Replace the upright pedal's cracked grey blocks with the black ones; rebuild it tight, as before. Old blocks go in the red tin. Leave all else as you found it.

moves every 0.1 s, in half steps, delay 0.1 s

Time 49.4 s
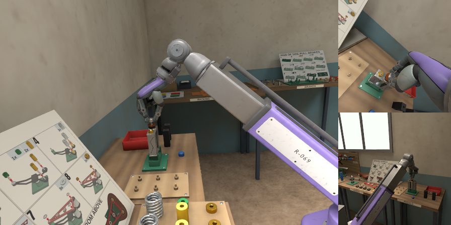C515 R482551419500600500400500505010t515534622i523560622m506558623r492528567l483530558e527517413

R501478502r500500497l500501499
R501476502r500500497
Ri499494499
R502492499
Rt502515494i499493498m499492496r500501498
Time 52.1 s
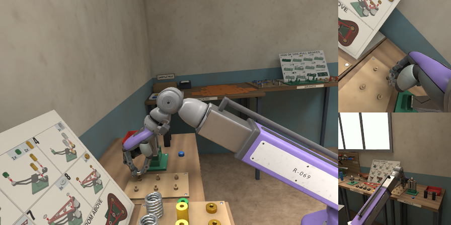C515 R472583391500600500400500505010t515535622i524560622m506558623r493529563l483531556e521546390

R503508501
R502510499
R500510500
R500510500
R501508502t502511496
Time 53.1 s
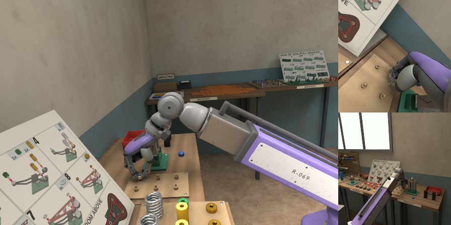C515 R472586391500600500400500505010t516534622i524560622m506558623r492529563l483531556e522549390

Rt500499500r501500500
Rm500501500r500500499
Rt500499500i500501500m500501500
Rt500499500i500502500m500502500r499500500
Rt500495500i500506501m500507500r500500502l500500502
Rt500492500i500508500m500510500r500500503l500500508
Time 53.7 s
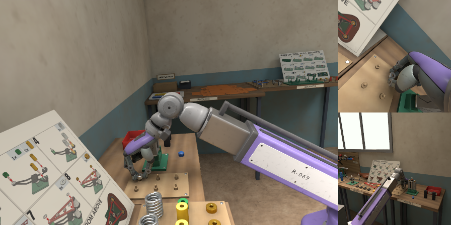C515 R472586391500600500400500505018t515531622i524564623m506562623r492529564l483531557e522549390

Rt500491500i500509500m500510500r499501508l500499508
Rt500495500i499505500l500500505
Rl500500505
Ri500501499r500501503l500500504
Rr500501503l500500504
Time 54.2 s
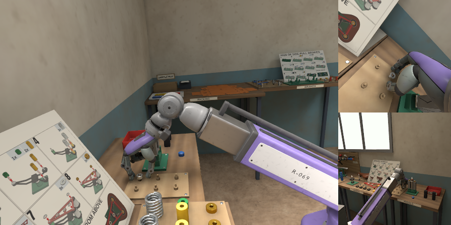C515 R472586391500600500400500505034t515523622i523572623m506572623r492530573l482531566e522549390

Rr500501503l501501502
R500486500r499501503l501501502
R500466500l500501502
R501440502l500501502
R504418503
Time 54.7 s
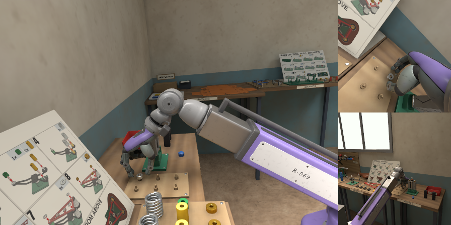C515 R472581391500600500400500505035t515523622i524573623m506572623r491531578l482532569e521544390

R508402512
R515398526l500501501
R523404547
R531414563
R534432577
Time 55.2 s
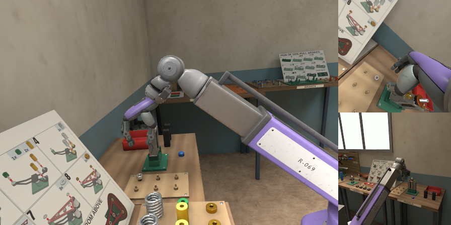C515 R476558399500600500400500505035t515523622i524573623m506572623r491531578l482532570e523523397

R530456588
R525478586
R519496575
R514512551
R506524526
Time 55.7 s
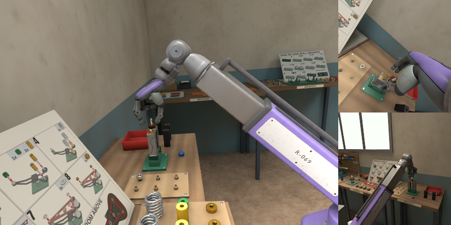C515 R482553418500600500400500505035t515523622i524573623m506572623r491531578l482532570e527519413

R502522508
R501512502
hold
R500500500
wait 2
Rm500499500
Rt500504500i500497500m500495500
Rt500505500i500496500m500494500
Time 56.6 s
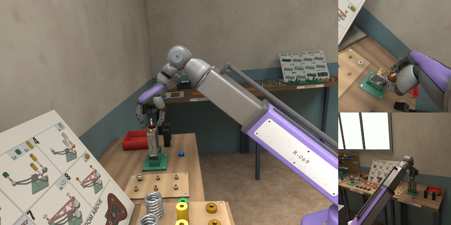C515 R482556419500600500400500505034t515523622i524573623m506572623r491531578l482532570e528522413

Ri500496500m500494500
Rt500504500i500496500m500494500
Rt500504500i500496500m500494500
Rt499499500i500496500m500499500
Ri500496500
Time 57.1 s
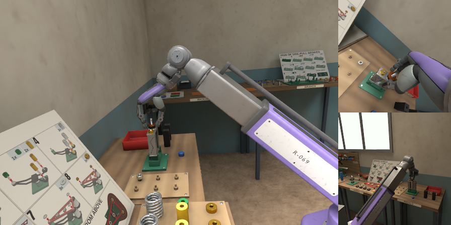C515 R482556419500600500400500505022t516528622i524566623m506564624r491531578l482532570e528522413

Ri500496500m500500499
Ri500495499
Rt500502500i500499500m500498500
Rt501507499i499498500m500496499r500500498l501500500
Rr501499496l501499497
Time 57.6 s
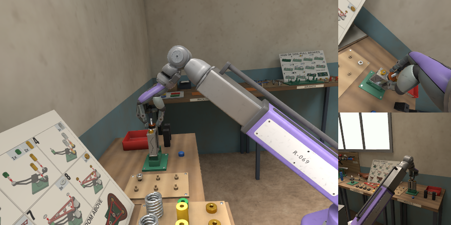C515 R482556419500600500400500505022t515527622i524563623m506564623r491531578l482532570e528522413

R502490499t501507498i499496499m500496498l502499496
R502478499t500508498m500495498r500499496l502499496
R502466499t500508497i499495499r500499496l502500496
R501460502r500499496l501499496
R501466502t500508497r500499496l501499496
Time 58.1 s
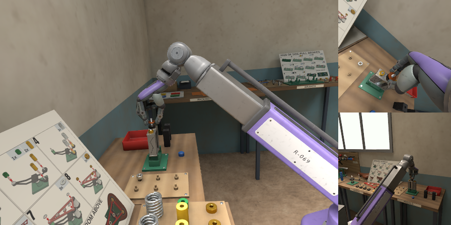C515 R482551418500600500400500505020t515528622i524563623m506563623r492530572l484531563e527517413

Rr500499496l501499496
R502494499t500509498r500499496
Rt501509498m500495498r500499496l500500498
Rr500499496
R500500496t501510497m499494498r500500496l500501499
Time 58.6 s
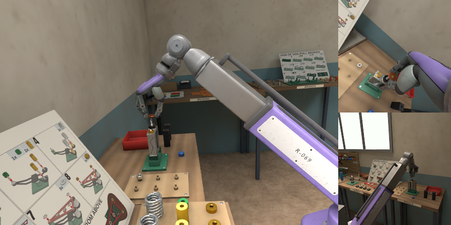C515 R482548419500600500400500505020t514528622i523562623m507563623r492528568l484530559e527515413

R502500472l500501499
R504502445r500500497
R506512417i499495499r500500497
R508528404t501511497
R510556408r500501498
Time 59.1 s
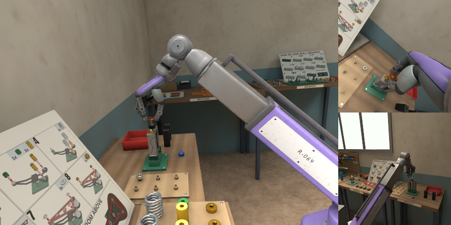C515 R483550407500600500400500506019t515528622i523562623m506563623r492528565l483531557e529518401

R512580420
R510598439
R509604455
R505600475500500500500
R504588489
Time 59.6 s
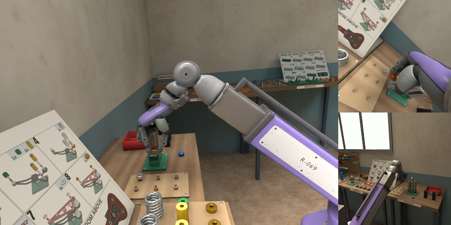C515 R485571391500600500400500505019t515528622i523562623m506563623r492529564l483531557e533539389

R502568499
R500548500
R501524502
hold
hold
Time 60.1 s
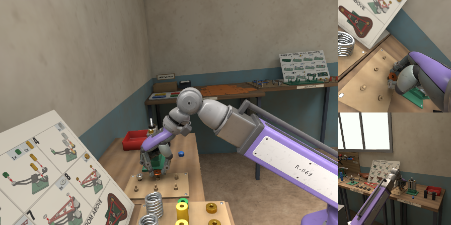C515 R485585390500600500400500506019t515528622i523562623m506563623r492529564l483531557e534548388

hold
R500500500
R499504498t500511497i500495499m500494497
R501506497
R502508499
R501510502
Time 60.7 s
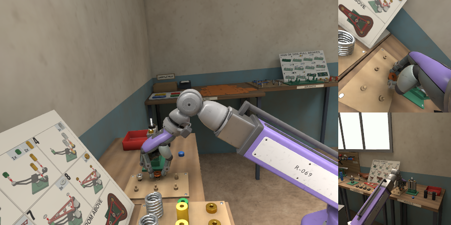C515 R485585390500600500400500506019t514528622i524561623m506563622r492529564l483531557e534549388

R501512502
R500508500
hold
R500500500
hold
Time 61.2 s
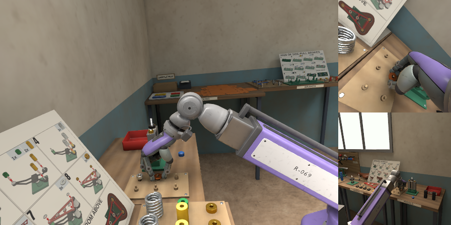C515 R485587390500600500400500506019t514528622i524561623m506563622r492529564l483531557e534551388

hold
Rt501508498i499497500m500496499
Rt500502500i500499500m500499500r500500499
Rt500499500i500501500m500501500r500500501l500500501
Rr499500500l499500500
Rt500500499i500501500m500501499r500500499l500500499
Rt500499499i500501500r500500499l501500500
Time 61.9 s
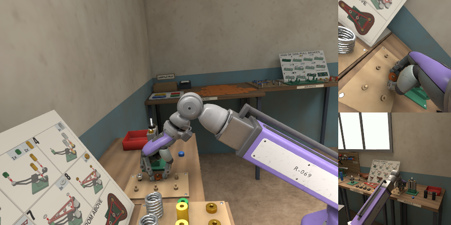C515 R485587390500600500400500506022t514526622i524562623m506564623r492529565l482531557e534551388

Rt500497500i500504500m500503500l501500500
Rt501494500i500509500m500507500r500500503l500499504
Rt501493501i500512500m500509501r499501507l500500504
Rt501496500r499501505l500501507
Rt501499500m500504500l500501505
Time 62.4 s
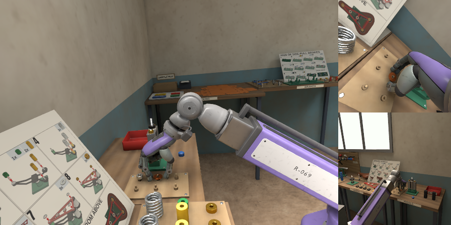C515 R485587390500600500400500506038t514520622i524573623m506572623r492529569l483531560e534551388

Rr500501503l500500504
R500496500r500501503l500500506
R500482500r500501503
R501464502r500501503l500500504
R503446501r500501503l500501502
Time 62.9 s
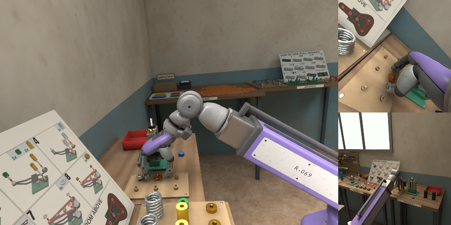C515 R485584390500600500400500506041t515520622i524575623m506575622r492531575l482531568e534548388

R500436500l500501502
R500436500r500500502l500501502
R500446500l500501502
R503468501
hold
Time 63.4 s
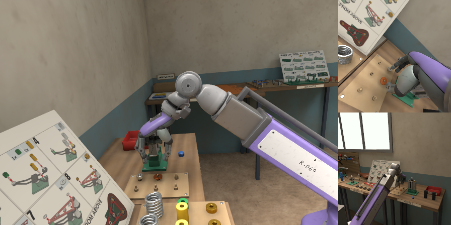C515 R485571390500600500400500506041t515520622i524575623m506575622r492532578l482532570e533537388

R500498500
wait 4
Rt500497501i499505500m500496499
Rt500487502i497514499m499486495
Rt500477501i495523497m499471480
Rt500475499i494522496m500470473
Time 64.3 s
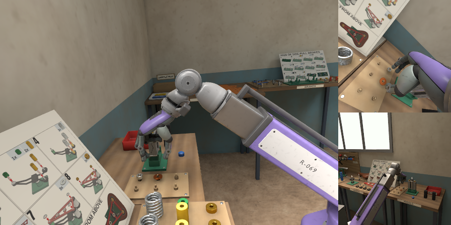C515 R485571390500600500400500506049t515512623i522585623m505565619r492532578l482532570e533536388

Ri494514496m501479476
Rm501492485
Rm501496491
hold
R499494503504502500500t500502500i500498501
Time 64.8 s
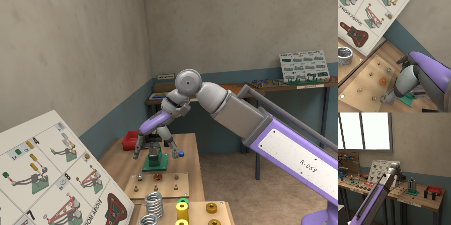C515 R485571390500600500400500506065t515491622i515603618m506538589r492532578l482532570e533536388

R496476504521508498500t500506500i500495502m500499499
R489454505538514497500t500509500i500492502
R486436507553518494500t500510500i500491502
R485432510560520490500t500511500i500491502
R486434516562522489500t500511500i500495501
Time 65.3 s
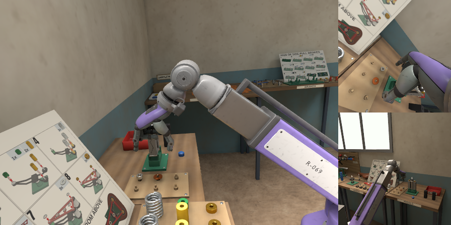C515 R483562392504596526401500515049t515501622i515594621m506536587r492532578l482532570e527528375

R486442525563522487500t500510500i500495501
R489450541561522483500t500508500i500494501
R492460555560522481500t500506500i500491501
R496468573559524480500t500504500i500490501
R498478581558524478500t500504500i500489500
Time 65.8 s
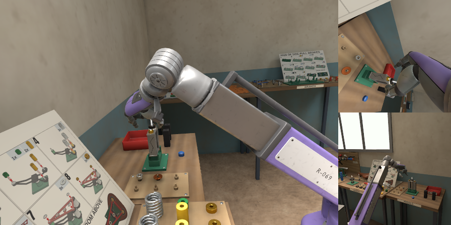C515 R481549402524571567406500533030t515514622i515583623m506536587r492532578l482532570e515527364

R501494578550520480500t500504500i500489500
R500512563539516483500t500505500
R500528540523510488500t500506500
R501538520t500498500i500496500r500500499
R503538505502500499500t500504499i500492499m500499497r500499497l501500498
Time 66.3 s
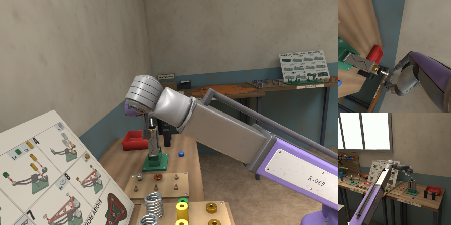C515 R481549417542542580411500546017t515521622i515570623m506536587r492532578l482532570e507539367

R503536501t500502500i500501500m500501500r499500500l501500500
R501532502t500502500i500502500m500500501
R501528502t500502500i500505500r500500501
hold
hold
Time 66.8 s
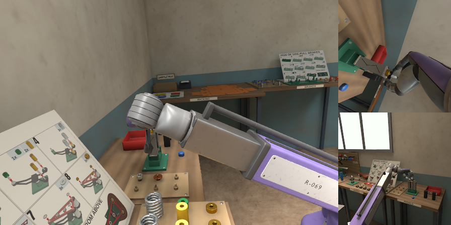C515 R481558418542542581411500546015t515523622i516570623m506536587r491531579l482532570e508545367

hold
Ri500502500
Rt500504500i499500500
Rt500505500
Ri500499500
Rt500504500i500498500
Rt500504500i500498500
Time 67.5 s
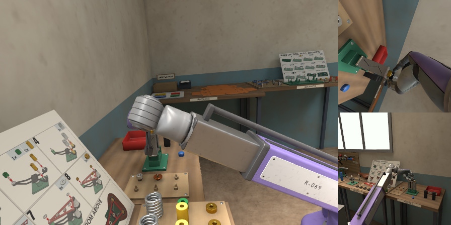C515 R481558418542542581411500546008t515530622i515570623m506536587r491531579l482532570e508545367

Rt500504500i500498500
Rt500499500i500498500
Ri500498500
Ri500498500
R501500502i500497500
Ri500497500
Ri501497500
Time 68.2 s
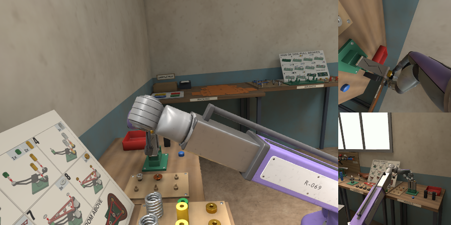C515 R481558418542542581411500546007t515529622i515565623m506536587r491531579l482532570e508545367

Ri501496500
Ri501495499
Rt500502500i500498500m500500499
Rt502520493i503481495m500499497r500499497l500500498
Rt504535483i506464485m500498496r500499496l501499496
Rt506542474i509456475m500498496r500499496
R502500499500490500500i508457476m500498496r500499496l502500496
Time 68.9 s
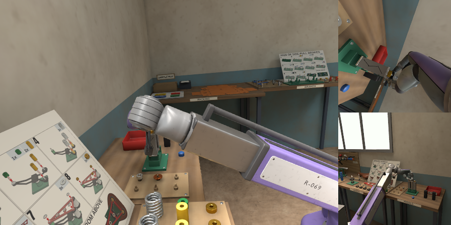C515 R481558418542542581411500546001t515532621i516561622m506534583r492530575l482531567e508545367

R504500498500476500500t507543474i509456474m500498496r500499496l502500496
R505498497500462500500m500499496r500499496l501500496
R507498496500454500500i510455474m500499496r500499496l501499496
R508500498500448500500m501499496r500499496l500499496
R508500498500446500500m501499496r500499496l500500497
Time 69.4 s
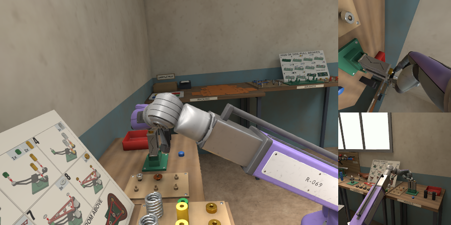C515 R482558418516542589402500518000t516533621i516562622m507532577r492529570l484530560e523546370

R509500500498442501500t506541475m500499496r500499496l500500498
R509500500498440501500i510454473m500500496r500500496l500501498
R507498501500454500500
R504498500500476500500
Rm500501498r500500497
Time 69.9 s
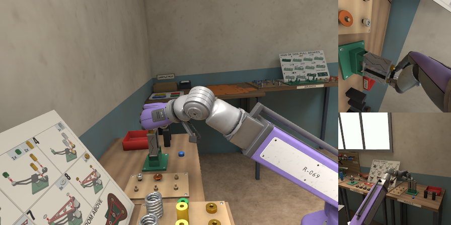C515 R482558418481542589402501478000t515533621i516562622m507532572r492528566l483531557e539548379

hold
hold
Rt504531485i507465485
Rt501510497i502489498r500501500
Rt500499500i500501500m500500501r500500501
hold
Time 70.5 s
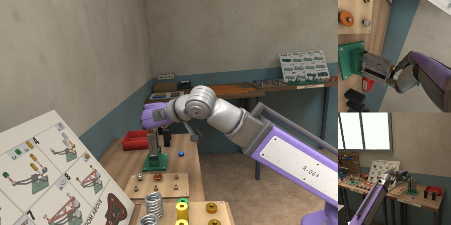C515 R482558418480542588402500478002t515531622i516563622m507533571r492529565l483531556e539548379

Rt500500499i499501500
Rt500500499r500500499
Rt500498499i500503500
Rt500493500i499507500m500501503r500500503l500500502
Rt500492500i500509500m499502510l500500508
Rt500495501i500505500r499502508l500499508
